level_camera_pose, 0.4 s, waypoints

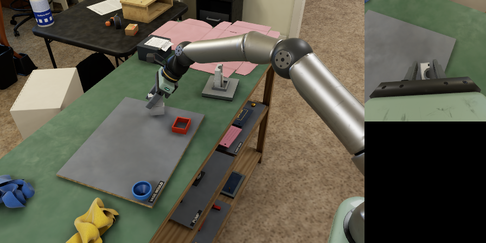R -150 707 946, -62 78 -4, -8 0 100, 40. Camera 778, -3 65 76, 100 5 0
R462677486438578496492500600040

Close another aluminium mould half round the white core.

R465670487438578497494500600040
